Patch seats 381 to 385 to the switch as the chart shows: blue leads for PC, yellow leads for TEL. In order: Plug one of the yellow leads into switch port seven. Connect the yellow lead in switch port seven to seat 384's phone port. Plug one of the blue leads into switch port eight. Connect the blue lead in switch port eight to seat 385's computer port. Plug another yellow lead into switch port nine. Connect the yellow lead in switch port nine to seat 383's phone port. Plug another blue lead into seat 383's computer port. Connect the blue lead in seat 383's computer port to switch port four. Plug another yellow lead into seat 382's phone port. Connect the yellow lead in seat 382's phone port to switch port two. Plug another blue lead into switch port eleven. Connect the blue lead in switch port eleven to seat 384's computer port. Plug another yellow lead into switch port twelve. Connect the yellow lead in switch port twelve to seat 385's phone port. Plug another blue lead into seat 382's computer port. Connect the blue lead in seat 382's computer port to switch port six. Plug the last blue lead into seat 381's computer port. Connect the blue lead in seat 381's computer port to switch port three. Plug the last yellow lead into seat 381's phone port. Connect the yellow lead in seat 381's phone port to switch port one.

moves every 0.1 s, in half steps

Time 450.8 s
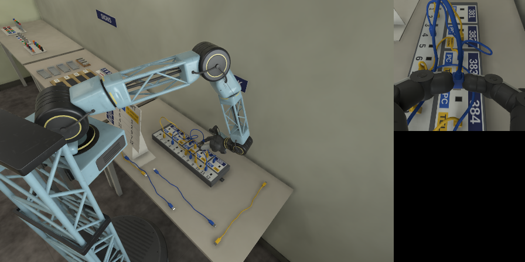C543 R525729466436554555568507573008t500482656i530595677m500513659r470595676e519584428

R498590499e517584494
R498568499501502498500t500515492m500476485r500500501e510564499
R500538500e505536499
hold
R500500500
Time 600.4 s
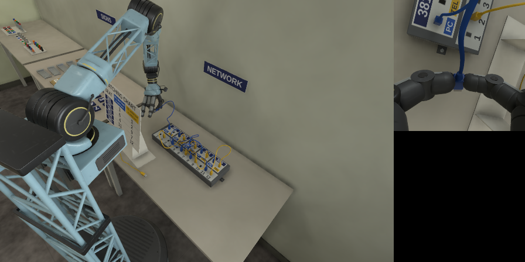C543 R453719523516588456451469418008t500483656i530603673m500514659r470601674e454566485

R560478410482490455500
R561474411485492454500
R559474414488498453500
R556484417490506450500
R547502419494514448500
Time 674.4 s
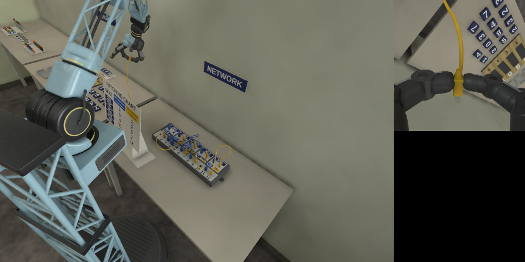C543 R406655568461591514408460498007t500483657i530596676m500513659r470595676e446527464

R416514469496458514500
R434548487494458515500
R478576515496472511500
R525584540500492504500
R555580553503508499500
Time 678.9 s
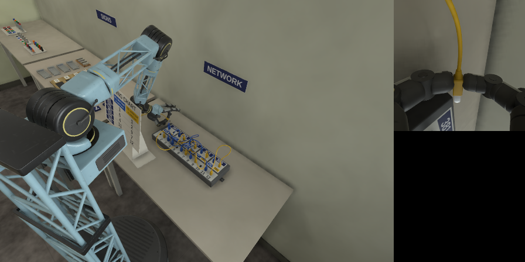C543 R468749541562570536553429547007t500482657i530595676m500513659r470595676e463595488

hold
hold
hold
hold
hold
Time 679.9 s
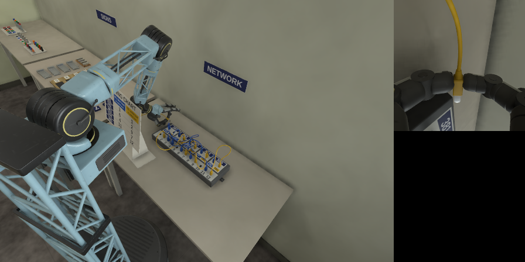C543 R468749541562570536553429547007t500482657i530595676m500513659r470595676e463595488

hold
hold
hold
hold
hold
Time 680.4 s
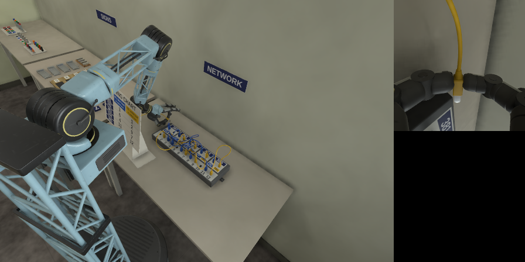C543 R468749541562570536553429547007t500482657i530595676m500513659r470595676e463595488

hold
hold
hold
hold
hold
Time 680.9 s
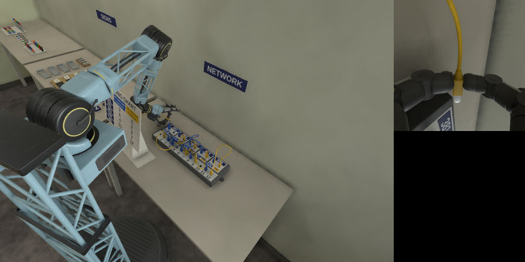C543 R468749541562570536553429547007t500482657i530595676m500513659r470595676e463595488

hold
hold
hold
hold
hold
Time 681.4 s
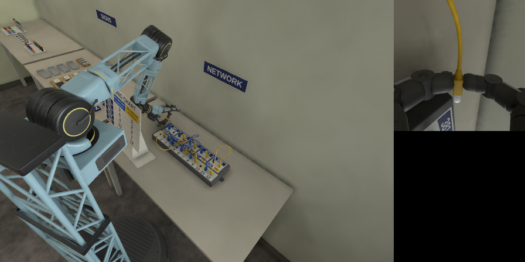C543 R468749541562570536553429547007t500482657i530595676m500513659r470595676e463595488

hold
hold
Rt500503499m500494497
Rt500501500m500499500
Rt500499500m500501500
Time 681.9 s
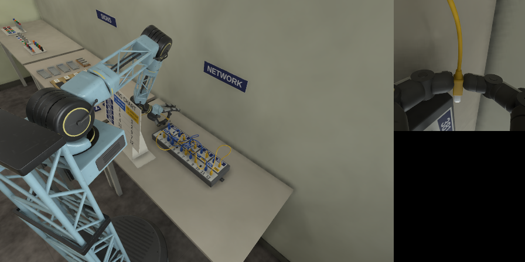C543 R468749541562570536553429547008t500482658i530595676m500513660r470595676e463595488

hold
Rt500499499m500500499
Rt500499499m500501499
Rt500495500m500504500
Rt500490500i500515492m500510500r500514492
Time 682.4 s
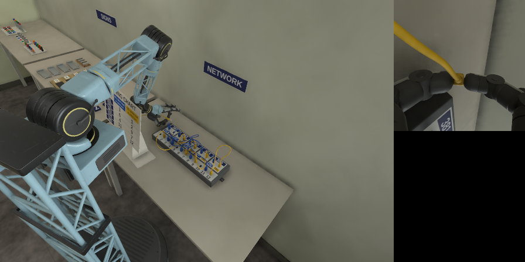C543 R468749541562570536553429547013t500480657i530595676m500516659r470595676e463595488

Ri500517491m500510500r500517491
Rt500495500i500517490m500506500r500520488
Rt500500501i500516489r500516489
Ri500514490m500500501r500513490
Ri500510492r500509493
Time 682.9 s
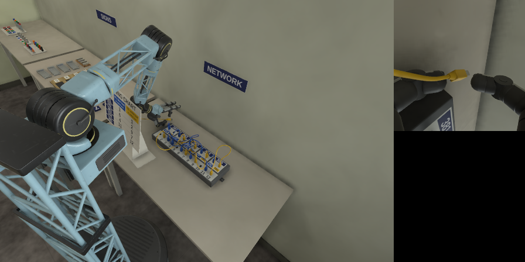C543 R468749541562570536553429547029t500473658i530619662m500524660r470619662e463595488

Rt500501500i500505496
Ri500503498r500502498
hold
hold
R507496495493506505500r500503497
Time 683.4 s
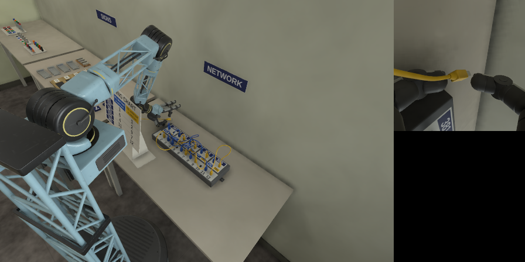C543 R468749541562570536553429547028t500473658i530624658m500524660r470622660e463595488

R517490491485512510500
R525482489477516519500
R527480486470514527500e547458467
R520476489470506531500
R514476492473498535500
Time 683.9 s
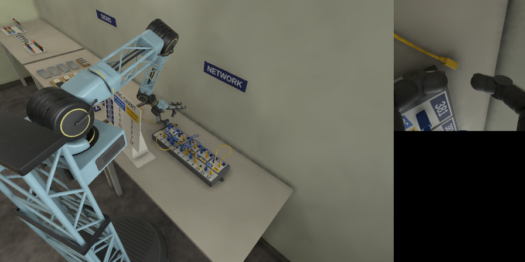C543 R473745537551585514568450553028t500473658i530624658m500524660r470622659e472586482

R507476495479490536500
R505478496483488537500
R505480496487486534500
R502482497490486533500
R502484497490486533500
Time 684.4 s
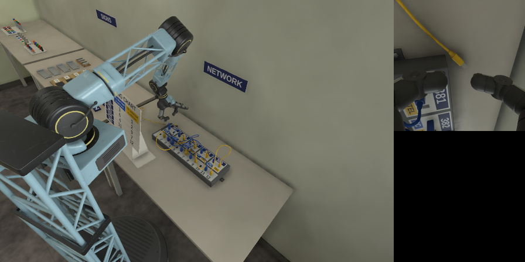C543 R473740536522597504572481566028t500473658i530624658m500524660r470622659e487581469

R503486495491488532500
R502488497493490528500
R499490497494492522500
hold
R500498500500500504500
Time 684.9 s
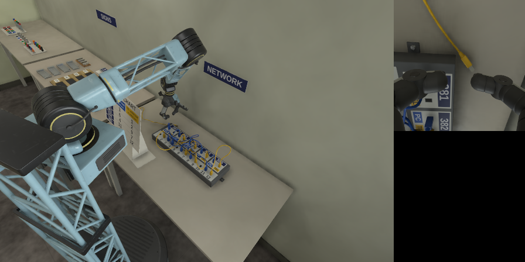C543 R473737535502600499569500573028t500473658i530624658m500524660r470622659e500586459

hold
hold
hold
hold
R487494514510496494500
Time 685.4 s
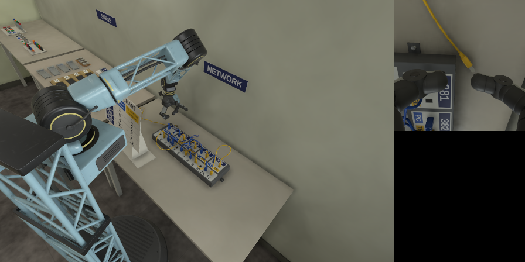C543 R473737535501600499569500572028t500473658i530624658m500524660r470622659e500586458

R474488529524492491500
R450480538533488491500
R434476538537484496500e447434532
R420478539536476505500e467456518
R409484542534466513500e501498498
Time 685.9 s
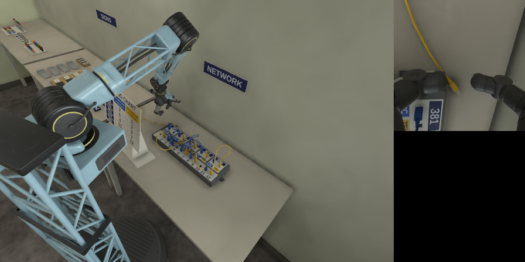C543 R460732545503596527559477577028t500473658i530624658m500524660r470622659e491574464

R416494541531456518500e513518494
R431504543528448519500e501520505
R448510549528442516500
R469512554526442511500
R479516555522442506500e444512553
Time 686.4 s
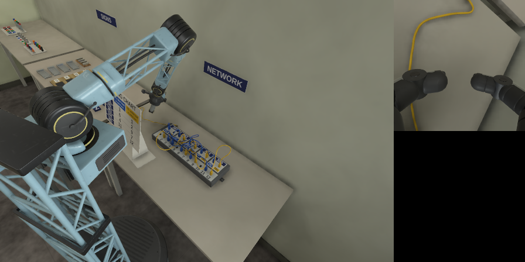C543 R442733557473586544523462589028t500473658i530624658m500524660r470622659e487578468

R473528554518442501500e430526564
R463540543509448496500e421536567
R460544532500458493500e411532566
R460540521491464488500e395520564
R459536518487470483500e385516562
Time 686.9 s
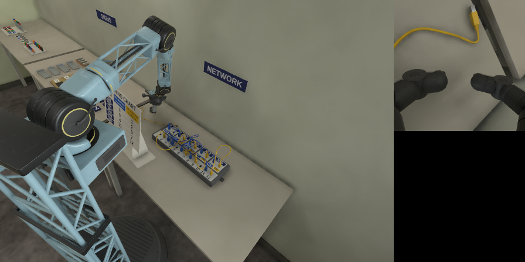C543 R433743567458585532481458589028t500473658i530624658m500524660r470622659e465584485

R459530518483474478500e379514557
R462526517482476476500e378516550
R465516521482478471500e376512541
R463504527484480468500e373508535
R459492534486482464500e370506528
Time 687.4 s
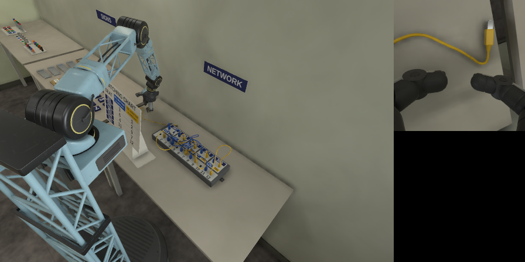C543 R424749572474596510455479587028t500473658i530624658m500524660r470622659e434588497

R455482541488482461500e367508522
R456478544492484463500e372510513
R458478540495486469500
R469484528499492478500
R484490516
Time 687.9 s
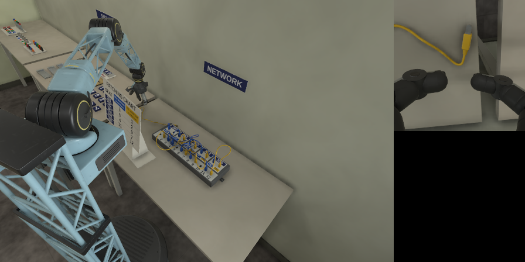C543 R414744581501600501441500581028t500473658i530624658m500524660r470622659e406591501

hold
hold
hold
R500476500
R501450503497502501500
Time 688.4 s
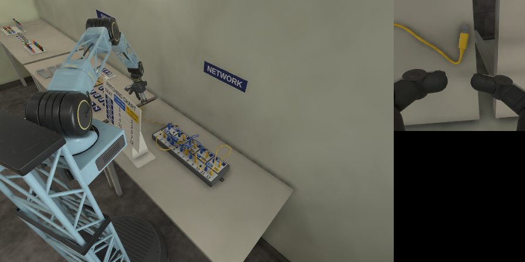C543 R414742582502600501441500580028t500473658i530624658m500524660r470622659e404590500

R496438519492518507500
R489444535484538512500
R485448545478546515500
R483450541477548516500
R485456530480550511500
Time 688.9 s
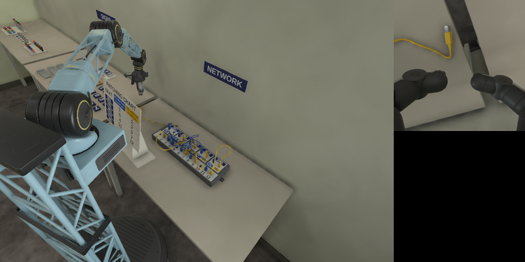C543 R411727590492599488467508594028t500473658i530624658m500524660r470622659e408595501

R489462523481552505500
R492472518481552496500
R498478515483552493500
R497486512486552487500
R498488511488552484500
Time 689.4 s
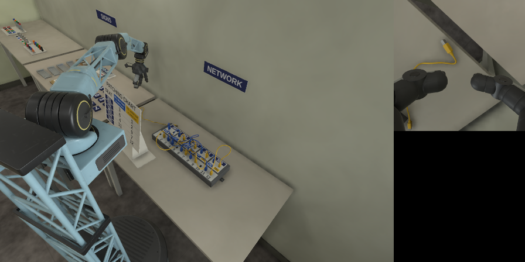C543 R409719595487597479515522596028t500473658i530624658m500524660r470622659e409610502

R495494509490552482500
R495496509492550482500
R494498506494550478500
R493498505497550477500
R491502504497550477500
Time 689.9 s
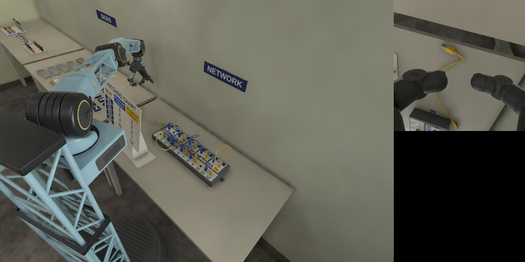C543 R408718597495597477561521577028t500473658i530624658m500524660r470622659e406619501

R491504504499550478500
R491510504499550481500
R488508505501550482500
R490518501503552483500
R489520503505552484500
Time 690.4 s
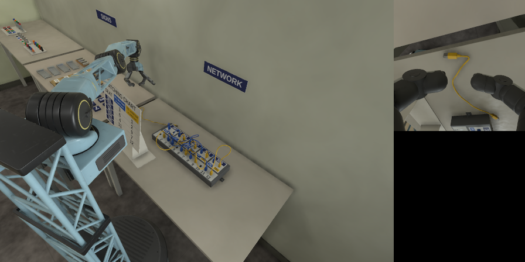C543 R405721598502598478591507540028t500473658i530624658m500524660r470622659e404627500

R491524499505552487500
R496528500507554488500
R498530499508554491500
R499534497508554493500
R506538494510554494500
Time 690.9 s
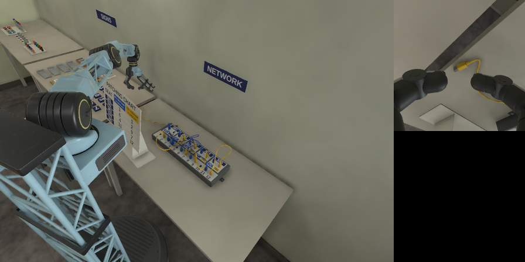C543 R404729598502598483600497492028t500473658i530624658m500524660r470622659e399621501

R509538489509554496500
R510542478508554498500
R511542474510554499500e473448498
R513542466511552497500e466446499
R516538461511552497500
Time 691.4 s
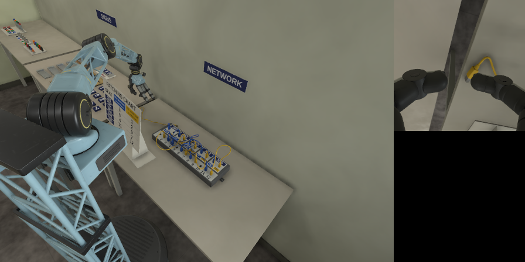C543 R406740592498600491583497444028t500473658i530624658m500524660r470622659e394609501

R517536452508554498500
R518538446506554497500
R514534452506544497500
R511530462505530496500
R508518479502516497500
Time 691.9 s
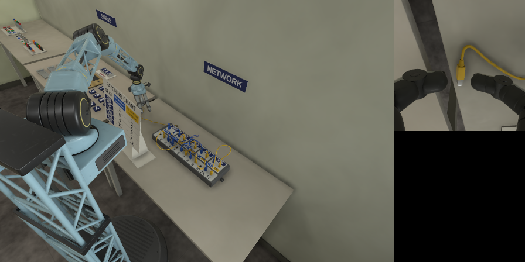C543 R410749581498600499553500415028t500473658i530624658m500524660r470622659e388600500

hold
R500500500500500500500
hold
R498502499
R494516499498498499500
R488530497
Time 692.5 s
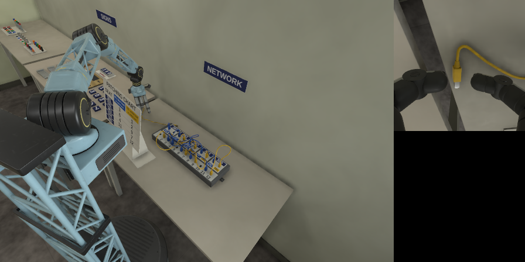C543 R410751580499600499551500414028t500473658i530624658m500524660r470622659e388601500

R488544497498496499500
R492546498
R497538498
R500522500
R500508500
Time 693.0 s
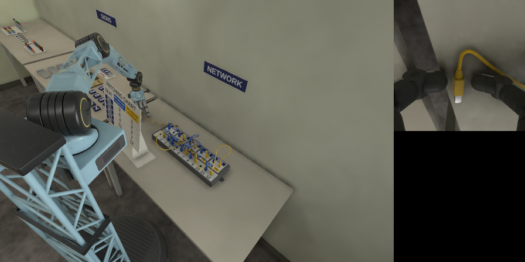C543 R408761579499600498553499415027t500474658i530624658m500524660r470622659e387611500

hold
hold
R500502500t500503500m500497500r500503497
R500498500t500504500m500495500
Rt500504500
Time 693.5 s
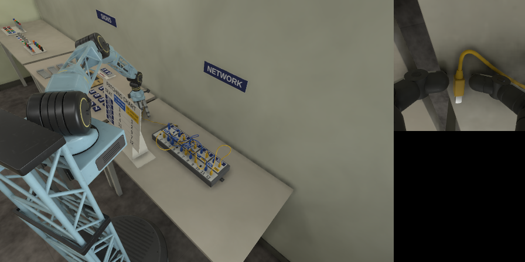C543 R408761579499600498553499415022t500476658i530624658m500521660r470622660e387611500

Rt500504500m500495500r500503497
Rt500503500m500495500
Rt500503500
Rt500503500m500495500
Rt500504500m500495500
